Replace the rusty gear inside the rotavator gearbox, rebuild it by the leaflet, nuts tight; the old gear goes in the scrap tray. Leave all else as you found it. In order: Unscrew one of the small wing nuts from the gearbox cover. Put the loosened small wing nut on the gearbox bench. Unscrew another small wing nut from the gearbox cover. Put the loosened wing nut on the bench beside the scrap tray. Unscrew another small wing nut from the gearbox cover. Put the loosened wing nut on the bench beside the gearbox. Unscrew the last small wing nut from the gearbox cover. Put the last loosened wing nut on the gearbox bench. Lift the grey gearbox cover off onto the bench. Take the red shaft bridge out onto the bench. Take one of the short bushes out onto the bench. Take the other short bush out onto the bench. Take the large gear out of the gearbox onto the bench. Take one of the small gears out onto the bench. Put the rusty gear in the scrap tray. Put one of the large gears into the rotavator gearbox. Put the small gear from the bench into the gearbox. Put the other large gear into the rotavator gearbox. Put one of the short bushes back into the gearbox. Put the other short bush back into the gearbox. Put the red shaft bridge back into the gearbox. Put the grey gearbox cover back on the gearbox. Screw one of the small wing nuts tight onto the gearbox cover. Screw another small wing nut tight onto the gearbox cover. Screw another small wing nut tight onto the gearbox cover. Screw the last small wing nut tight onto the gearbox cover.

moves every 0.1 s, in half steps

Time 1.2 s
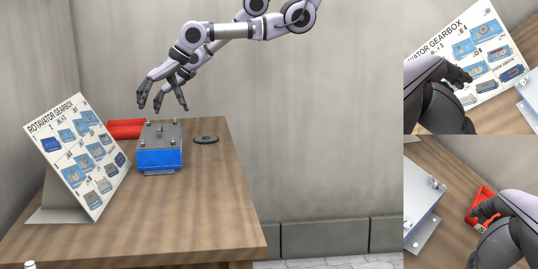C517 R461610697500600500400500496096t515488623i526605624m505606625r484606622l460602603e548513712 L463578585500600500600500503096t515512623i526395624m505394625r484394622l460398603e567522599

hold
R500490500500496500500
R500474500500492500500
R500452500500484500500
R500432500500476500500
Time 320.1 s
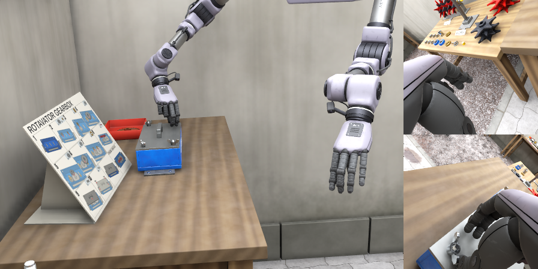C517 R464615669500600500538500408035t514524624i523574625m505574625r489540566l473537559e497520739 L577613509500600500553500585096t515512623i526395624m505394625r484394622l460398603e624556602

R551502517500488500500t500495500
R553500492501488498500t502496500
R539500466501488498500
R517500452500488500500t503501500
R489500450500490500500t503504500
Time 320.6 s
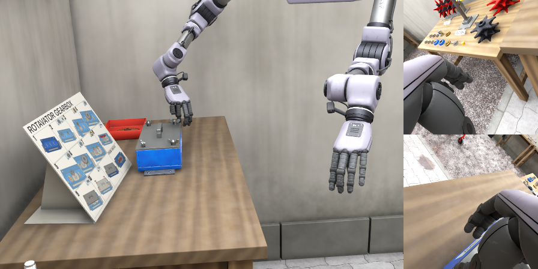C517 R474615666500600500549500413044t514515624i523574625m505574625r489540566l473537559e500523740 L577613509500600500553500585096t515512623i526395624m505394625r484394622l460398603e624556602

R467500462500490500500
R452500483500488500500t500506500
R448500507499488502500t497505500
R459500533499488502500
R480500554500486500500t496498501
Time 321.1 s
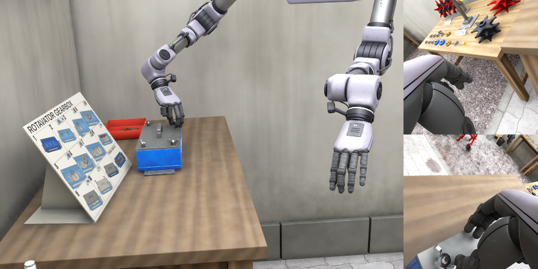C517 R466615663500600500556500417035t517524624i523574625m505574625r489540566l473537559e498528733 L578613508500600500553500585096t515512623i526395624m505394625r484394622l460398603e624556602

R507500555502488501500
R531502544502488501500t499495501
R546502518500488500500
R544500495499490497500t502497500
R517500496501494498500t503499500
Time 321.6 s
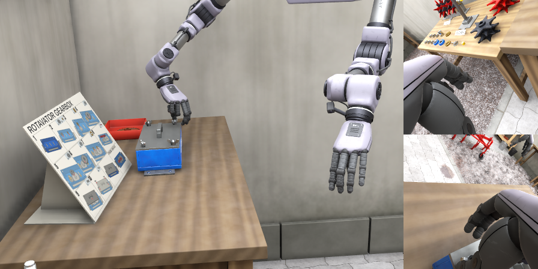C517 R472615672500600500566500425042t512517625i523574625m505574625r489540566l473537559e498522738 L577613509500600500553500585096t515512623i526395624m505394625r484394622l460398603e624556602

R487502508t504502499
R469500511
R466500504
R481500500t500501500
hold
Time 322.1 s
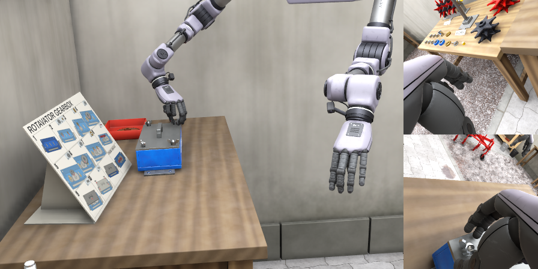C517 R467615673500600500567500426040t516519624i523574625m505574625r489540566l473537559e497524736 L577613509500600500553500585096t515512623i526395624m505394625r484394622l460398603e624556602

hold
hold
Rt500501500i500499500m500499500
Rt500505500i500495500m500495500
R499502502
Ri500495500m500495500
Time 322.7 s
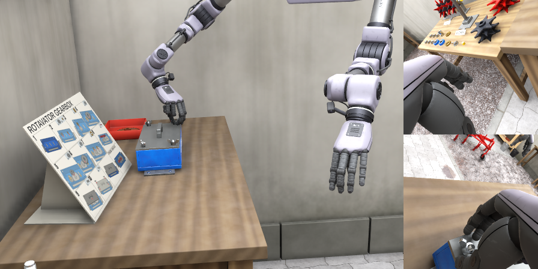C517 R467616673500600500567500426030t516524624i522569625m505570625r489540566l473537559e497524736 L578613509500600500553500585096t515512623i526395624m505394625r484394622l460398603e624556602

R498500499t499504500i500495500m500495500
Ri500495500m500495500
R500500500t500504500i500495500m500495500
Rt500504500i500495500m500495500
Rt500504500i500495500m500495500
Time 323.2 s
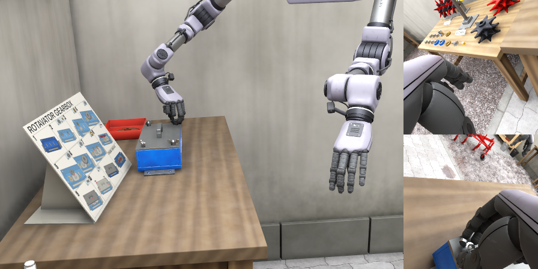C517 R466615673500600500567500426018t515529624i522562625m505562625r489540566l473537559e497524736 L578613509500600500553500585096t515512623i526395624m505394625r484394622l460398603e624556602

Rt500504500i500495500m500495500
Rt500504500i500495500m500495500
Rt500504500i500495500m500495500
Rt500505500i499495500m500500499
Rt500500499i499494500
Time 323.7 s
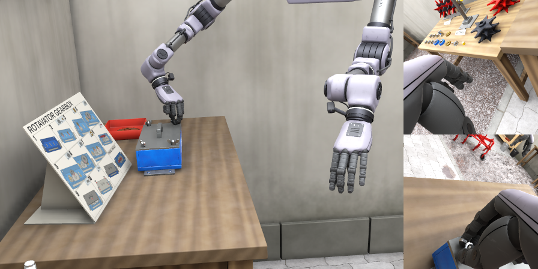C517 R466615673500600500567500426009t515533625i521555626m505559625r489540566l473537559e497524736 L578613509500600500553500585096t515512623i526395624m505394625r484394622l460398603e624556602

Rt501510497i500495498m500494497
Rt503528488i499487493m500484493r500500498l500500498
Rt505539480i499481490m500479490r500500497
Rt504536482i499483491m500481490l500500497
R498498499500506500500i499484492r500500497
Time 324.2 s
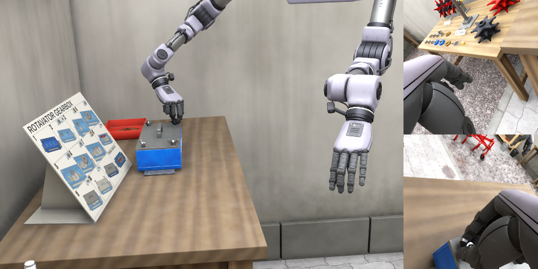C517 R467616673500600500566500425004t515536624i521553624m505557625r489540563l473537557e497524736 L578613509500600500553500585096t515512623i526395624m505394625r484394622l460398603e624556602

R499500497500542500500t504534483r500500497l500500498
R500500496499578502500l500500498
R499498497499580502500t505537480i499484492m500480489r500500497l500500498
R499500497500564500500t505539478i499482491m500479488l500500498
R498500496500556500500t506542474i498480489m500476486r500501497l500501498
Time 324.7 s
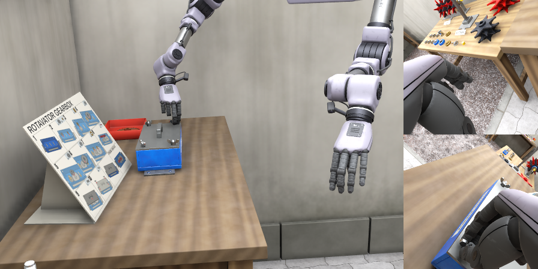C517 R467616672500600501515501401003t515536624i521552624m505557625r489540559l473537554e497514744 L578613509500600500553500585096t515512623i526395624m505394625r484394622l460398603e624556602

R497500498500554500500l500501498
R497500498499552502500t507544473i498479489m500475485r500501498
R497500498499552502500t508545471i498478488m500474484r500501499l500501499
R497500498500552500500t508546470r500501499l500501499
R497500498500552500500i498480488r500502499
